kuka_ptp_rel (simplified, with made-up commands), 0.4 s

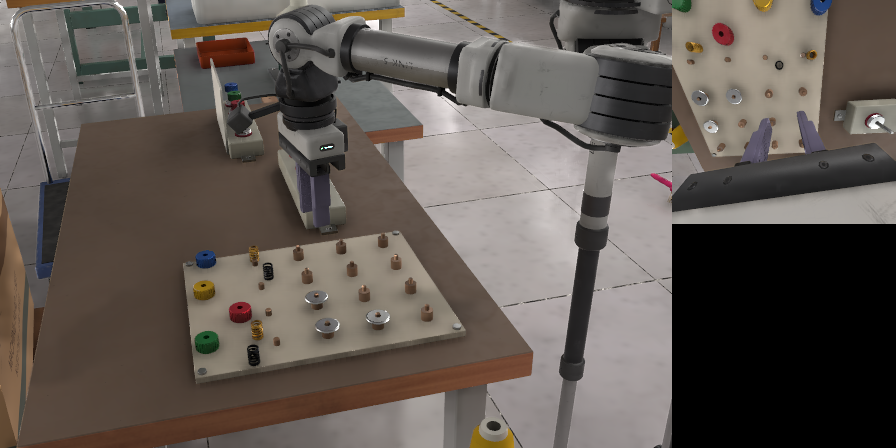R joints -66 101 81 112 76 93 124, 682 63 91, 0 -1 -100, 14 -99 1, 36. Torso joints 586. Base. Camera 862 936 527, -21 -86 -46, -97 25 -4

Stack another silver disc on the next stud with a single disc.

PTP_REL {A1 -4.17, A2 -1.89, A3 2.51, A4 -6.70, A5 2.83, A6 0.05, A7 5.90}
